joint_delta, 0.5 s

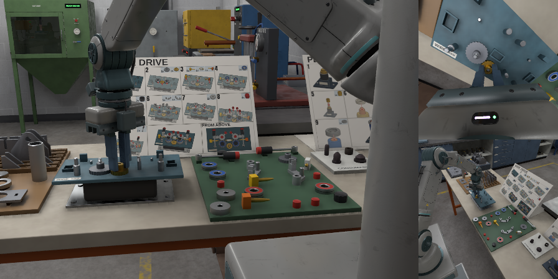R joints -49 47 -18 82 17 54 -12, 535 363 83, 0 0 -100, 61 -79 0, 17. Torso joints 541. Base. Camera -304 320 358, 95 -17 -27, -17 -98 -1

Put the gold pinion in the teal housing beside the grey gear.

R500501500500500499500515 B500500500
